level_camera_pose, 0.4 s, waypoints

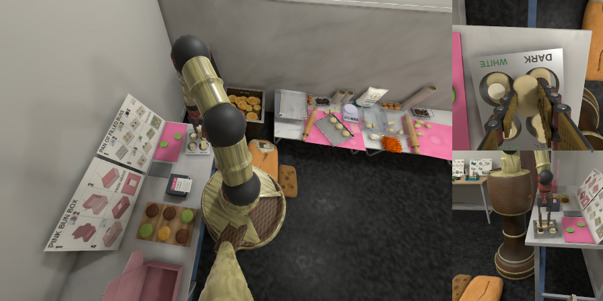R -178 954 608, -1 100 0, 100 1 -6, 31. Base. Camera 1032, 0 90 44, 100 0 0
R455738402499600500600501494031 B500500500

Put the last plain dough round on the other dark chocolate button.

R461744402500600500600500494031
